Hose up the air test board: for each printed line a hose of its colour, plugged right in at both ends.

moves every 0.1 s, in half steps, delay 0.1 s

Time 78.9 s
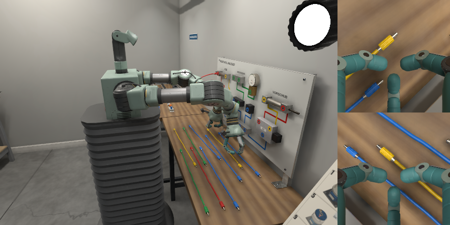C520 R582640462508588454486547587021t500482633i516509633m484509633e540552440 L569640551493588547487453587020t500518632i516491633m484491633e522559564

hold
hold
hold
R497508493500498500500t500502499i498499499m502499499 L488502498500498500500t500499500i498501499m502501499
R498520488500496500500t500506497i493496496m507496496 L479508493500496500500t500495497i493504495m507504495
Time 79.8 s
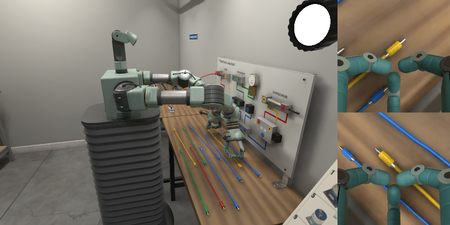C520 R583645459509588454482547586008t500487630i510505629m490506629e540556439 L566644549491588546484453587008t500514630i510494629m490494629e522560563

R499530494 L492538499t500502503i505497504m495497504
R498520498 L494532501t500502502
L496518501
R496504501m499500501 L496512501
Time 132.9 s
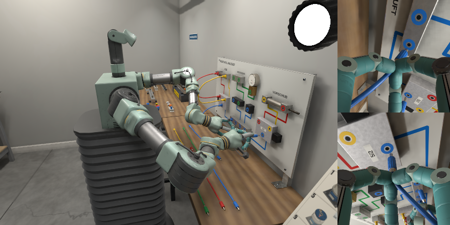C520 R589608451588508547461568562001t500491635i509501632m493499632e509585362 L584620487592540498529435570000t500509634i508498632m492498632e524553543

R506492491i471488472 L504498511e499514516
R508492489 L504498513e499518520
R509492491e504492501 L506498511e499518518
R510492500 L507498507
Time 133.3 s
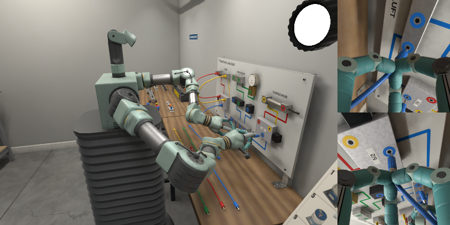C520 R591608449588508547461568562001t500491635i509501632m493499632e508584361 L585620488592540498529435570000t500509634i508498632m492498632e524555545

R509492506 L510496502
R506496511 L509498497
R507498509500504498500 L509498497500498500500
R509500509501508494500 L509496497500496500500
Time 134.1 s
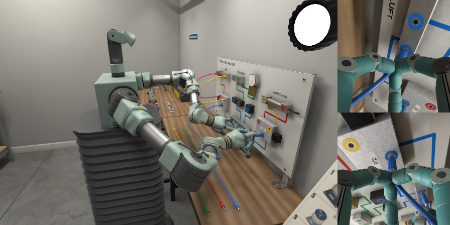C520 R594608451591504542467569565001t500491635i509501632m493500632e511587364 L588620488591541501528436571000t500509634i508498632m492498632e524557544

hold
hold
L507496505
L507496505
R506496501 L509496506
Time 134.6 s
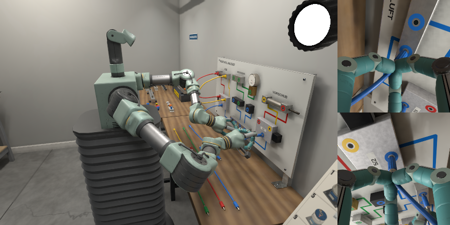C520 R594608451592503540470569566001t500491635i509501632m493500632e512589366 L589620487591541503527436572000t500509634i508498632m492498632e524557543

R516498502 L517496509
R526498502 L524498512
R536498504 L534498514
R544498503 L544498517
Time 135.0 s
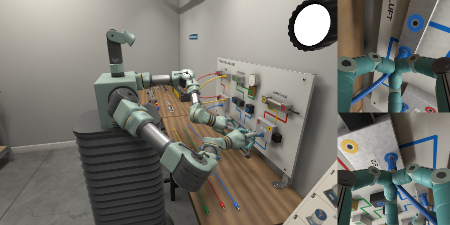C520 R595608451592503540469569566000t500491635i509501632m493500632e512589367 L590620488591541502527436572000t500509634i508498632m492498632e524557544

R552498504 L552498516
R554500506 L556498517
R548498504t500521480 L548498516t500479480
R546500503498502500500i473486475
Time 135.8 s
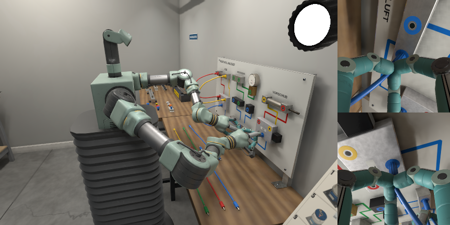C520 R599608452591503540469569565000t500493631i507504629m493499631e515589369 L593620488591542502528436572001t500507633i508496630m492496630e524557544

R526500502 L532498513
R508498501 L513498508e500494498
R492498499 L497496506e498490500
R482496499e486498486 L488496502e498490498
R478496499e488498486 L484496501i473515474
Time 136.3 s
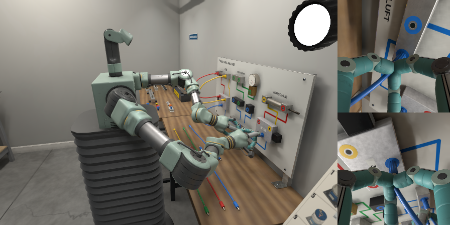C520 R598608451592503540469569565000t500493632i507503629m492499632e514589368 L592620488591542502527436572000t500508633i508496631m492496631e524557544

R480494501t500520482i474486476m529489471 L484492501m526514474
R484494501m529489470 L486494502
Li473514473
R488494502i475486474 Li473514472m527514472
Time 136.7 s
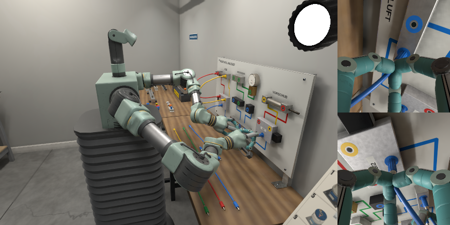C520 R596608451592503540470569565000t500492633i506503631m492498633e513588366 L590620488591541503527436572000t500508635i508497632m492497632e525556544

Rm530489469 Lt500478478
Rt500521480i474486473m531489468 Li472514471
hold
Ri475487474m530489468 Lt500478478i472514471m527513472
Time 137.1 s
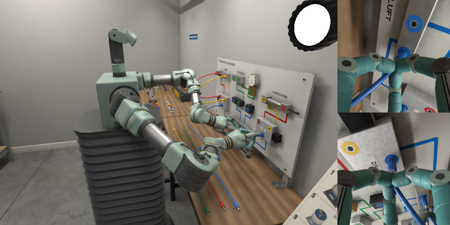C520 R596608451592503539470569565000t500492634i506502631m491498634e512588366 L590620488591541503527436572000t500509635i507498632m492498632e524556544

Rt500514486i481491482m524493477 L494494501t500484484i479510481m520509481
R491496503t500501494i496499495m508502491 Lt500498492i495501493m505501493
R494496501t500491498i508506501m494509498 L496494501t500508497i507494499m494494499
R494494501t500490499i510508502m492511499 L495494503t500510498i509492500m492492500
R491490494t500490501i510508502m493511499 L491490507i509492501m492492501
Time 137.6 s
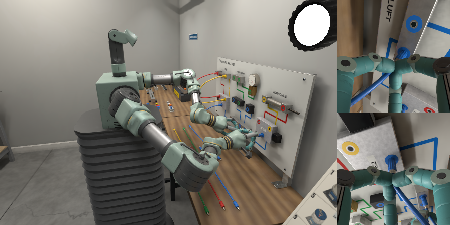C520 R596608451592503539470569565003t500490631i508503631m490500633e512588366 L590620488591541503526436572003t500509631i509498631m491497631e524556544

R490486488t500496501i507506501m496506501 L486484510t500504501i506494501m495496501
R485478477i502501500m499502500 L479476519i501499501m498499501
R476472472500502502500t500501500i499499500 L466472523m500501500
R465464468496510510500 L441476515t500499500
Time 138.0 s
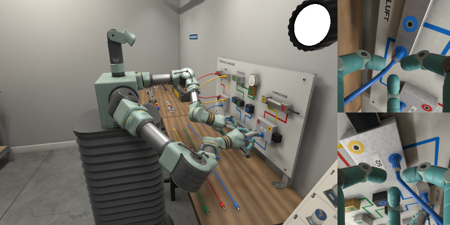C520 R594607449592503540470569566023t500481633i518511633m484510633e511587364 L588618489591541503527436572023t500519633i517490633m484490632e524555545

R456458471491520519500m501499500 L417484503
R463444466484528526500e499476492 L402492493500498502500e501504492
R474430461478532527500e517442495 L398496490500496502500e501506482
R489416454474532526500e526428502 L401498488499492506500e501508470
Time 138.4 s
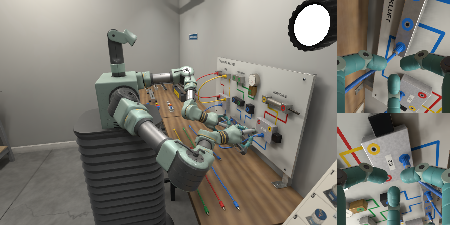C520 R589601443594511531470569566020t500482633i516509633m484509632e508582360 L577615490591541503527436572021t500518633i516490633m484491632e524553548

R498404451470532524500 L404500493499490508500
R501402454470532524500 L407502501498486512500
R500402464472532524500 L411504512499482516500
R489416480477532529500 L418508530499478518500
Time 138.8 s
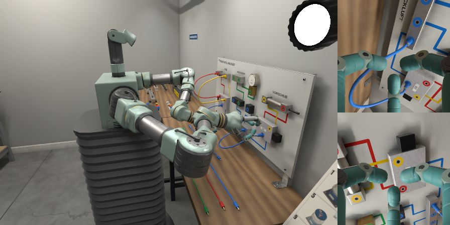C520 R589587434596527511472575560020t500482633i516509633m485509632e513571361 L562616488589545507526438574021t500518633i516490633m484491632e524554543

R474436500483534532500 L426512545499474520500
R455468527490532535500 L438518561499472522500
R441496551498530536500 L448520571499474522500
R432524570506528537500e570426596 L458520574499476522500
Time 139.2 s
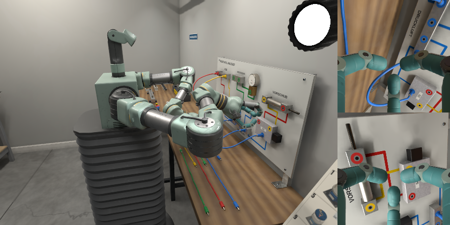C520 R586577432590542490470577557020t500482633i516509633m485509632e522561370 L549618494582554517523441578021t500518633i516490633m484491632e524551540

R424546581510528538500 L462520573497478520500
R422560583514526537500 L467518570497478518500
R418568582516526537500 L470516564498480516500
R418574580519526535500 L473516558500482514500
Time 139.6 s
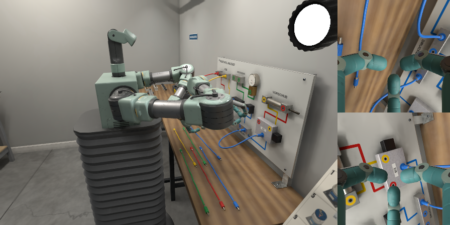C520 R574583444577560480464567565020t500482633i516509633m485509632e532548386 L543622506573564526519445581021t500518633i516490633m484491632e524549545

R420576581519526535500 L473516554500484514500
R421578579519526533500 L473516554500484514500e494512550
R421580577519526533500 L475514557498484514500
R421582575519526533500e528536579 L475516559498482514500
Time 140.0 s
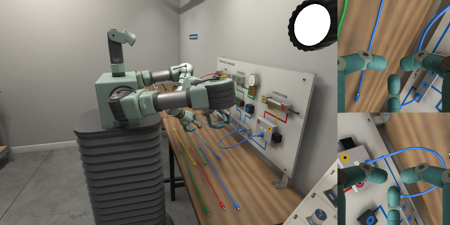C520 R561596456561576477462553576020t500482633i516509633m485509632e538541402 L538625515564569532515447583021t500518633i516490633m484491632e523548551

R424586573519528535500 L474516561498482514500
R426588571519528535500 L472518562499482516500
R429588566519530535500 L471518566499482516500
R434590560515530535500 L468520574499478518500
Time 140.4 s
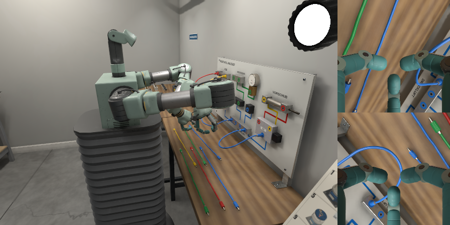C520 R548611468541588477466538586020t500482633i516509633m485509632e542547415 L534628525555575537511449585021t500518633i516490633m484491632e521550560

R441592555511532534500e511586546 L465524582499476520500e472524587
R456592546503530531500e507586546 L458530597498472524500
R474588534496526528500e501582545 L455534608498468528500
R505578519483516518500e500562549 L460536613497466530500
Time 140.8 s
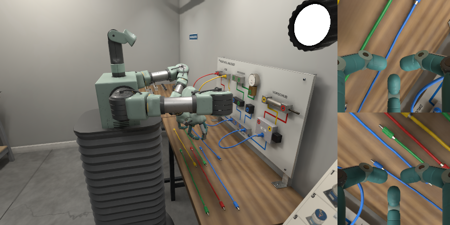C520 R538626477520595478476527593020t500482633i516509633m485509632e544559423 L528632538541580543506451587021t500518633i516490633m484491632e517552573

R535560508476506510500e498546548 L475530609497464532500
R567546496471496504500 L503528596497462532500
R588530492470490499500 L534520578497464532500
R593514490476488498500 L558510554496468526500
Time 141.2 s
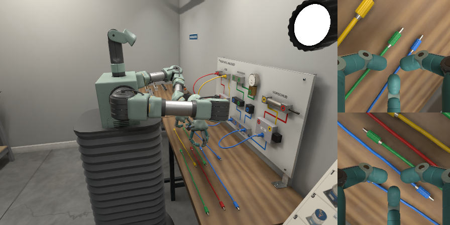C520 R541638479510593466479536591020t500482633i516509633m485509632e544567431 L522639556517587547497453588021t500518633i516490633m484491632e507557590

R580506492482490497500 L568504533497474522500
R559502495 L560500518498480516500
R538500500 L547496507498486512500
R520498501 L528496502
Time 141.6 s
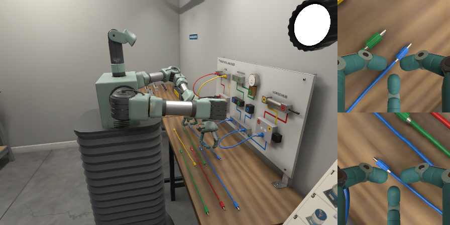C520 R555640478513589455475546585020t500482633i516509633m485509632e543569436 L532641564497589546489454588021t500518633i516490633m484491632e505557593

L512496500500496502500
hold
R500496498500498500500
hold
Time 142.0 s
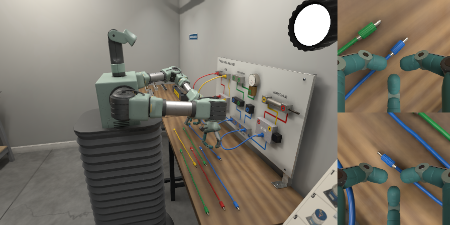C520 R558640479514588455475547585020t500482633i516509633m485509632e543569437 L535641565493589545487454588021t500518633i516490633m484491632e506558592

R498498498
R498498498
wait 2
R499498496 L499496496
hold
Rt500499500
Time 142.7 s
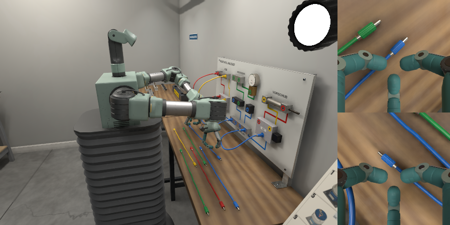C520 R558640478514588455474547585020t500482633i516509633m485509632e543569437 L535641564493589546487454588021t500518633i516490633m484491632e506558592

L498498498502500500500
hold
hold
hold
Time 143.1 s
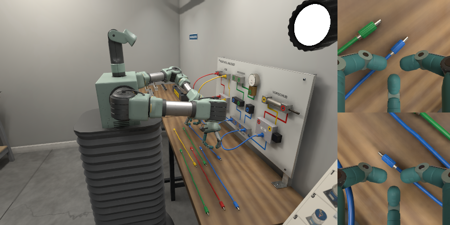C520 R558640478514588455474547585020t500481633i516509633m485509632e543569437 L535641564493588546487453587021t500518633i516490633m484491632e506558591

R501510496500502500500t500502499i498498499m502499499 L500510502500498500500t500499499i498502498m502501499
R503526492t500506497i492495495m507496495 L501526506t500495497i492505495m507504496
R507542491t500502499i497498498m503498498e493550503 L501542508500496500500t500499499i497502498m502501499
R507550491498502500500t500506497i492496495m508495495e490556500 L501548508500496500500t500495497i492504495m507504495
R505546493t500499502i503502503m497502503 L501544506t500500501i500500501m501500501
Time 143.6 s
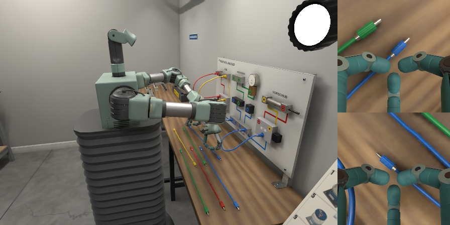C520 R559644478513588455475547585011t500485631i511506630m489506630e543573437 L536644565492588546486453587012t500515631i511494630m488493630e506560591

R503536494 L500534502t500496498i495503497m506503497
R500522498m495503504 L498522500t500503503i505497504m496498504
R498514498 L496514497
hold
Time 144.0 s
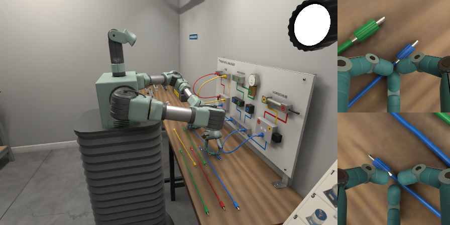C520 R560651477513588454475548584014t500485632i513508632m487508632e541579437 L536651566492588546485453587006t500513630i509495629m491495629e506565591

hold
Lm498498501
Rt500499501
Rm499501501 Li502498502m498497502
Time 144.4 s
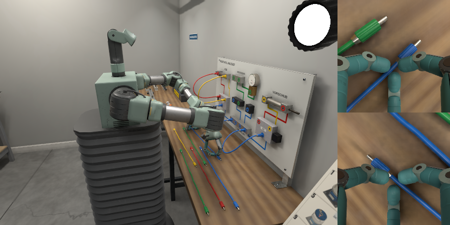C520 R560651477513588454475548584015t500485632i513507632m487507632e541580437 L536651566492588546485453587013t500515632i512493631m487494632e506566590

Lt500502502i503498502m498497502
Rt500504501i496498501m504498501 Lt500496501i497501501m503501501
Ri496498500
Rt500504500i496498500m504498500 Lt500496501i496501501m504501501
Rt500504500i495498500m505498500 Lt500498500i496502500m504502500
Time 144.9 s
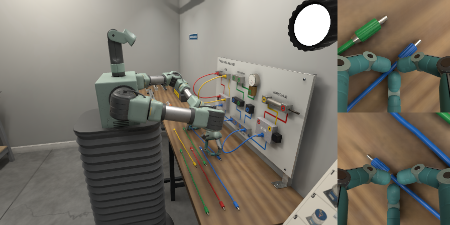C520 R560651477513588454475548584009t500488632i511506633m489506633e541580437 L536651566492588546485453587009t500512632i511494632m489494632e506566590

Rt500504500m505498500 Lt500501500i496502500m504502500
Rt500499500i495498500 Li495502500m505502500
Rt500502499i498499499m502499499 Li499500500m505503500
Rt500510493i487493490m512493490 Lt500496498i494502496m506503496
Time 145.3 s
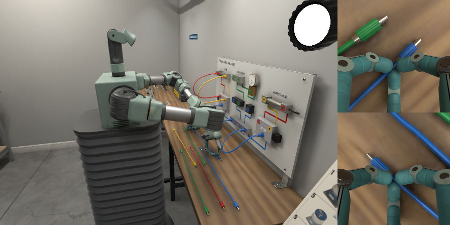C520 R560651477513588454475548584006t500488634i510505634m491505634e541580437 L536651566492588546485453587006t500513633i509495633m491496633e506566590

Rt500518487i478488479m521488479 Lt500487492i484508486m516508486
Rt500522481i473485471m527485470 Lt500480485i475513475m523512475
Rm526486472 Lt500479482i474514472m525514472
Rt500521481i474486473 Lt500479482
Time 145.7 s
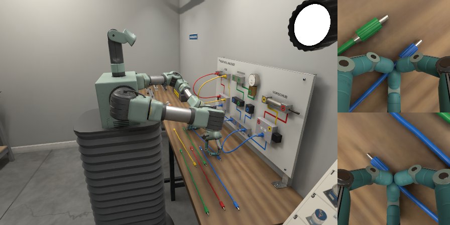C520 R560651477513588454475548584003t500490633i509504632m493503632e541580437 L536651566492589546485453587003t500512633i508497632m492496632e506566590

Li474513474m526514473
Rt500521481
Lt500479481
Ri473486473 Li474514474
hold
R496498497 L498498500
R496488501 L498488498
R495472503 L499472494
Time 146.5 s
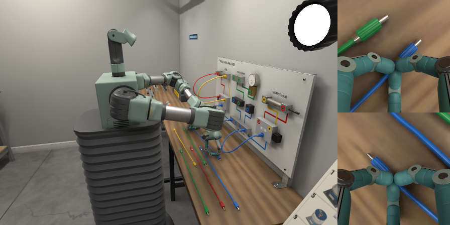C520 R560651477513588454475548584002t500490634i509504632m493503632e541580437 L536651566492588546485453587003t500511634i508497632m492497632e506566590

R495454505t500521480m526486473 L499454492t500478481i474514473
R495440507 L500440490
R495440505t500522480 L500440490t500478480m527513473
R497450504 L499450492t500478479i473513473
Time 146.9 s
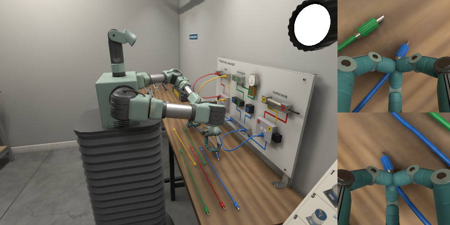C520 R560644478513588454476548584001t500491634i508502631m492502631e542575438 L536645565492588546485453587001t500510634i508498632m493499631e507562590

R498466502 L499466494t500478479
Rt500522479i474487473
Rm527487473 Lm526512473
hold
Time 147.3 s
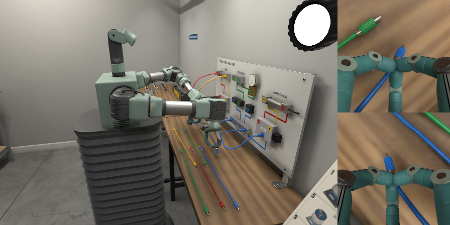C520 R559639479513588454476547585000t500491634i508502632m493502631e543569438 L536640564492588546485453587001t500510635i509499632m494499631e507557590

R498496500
hold
Lt500478479
Lm526512473
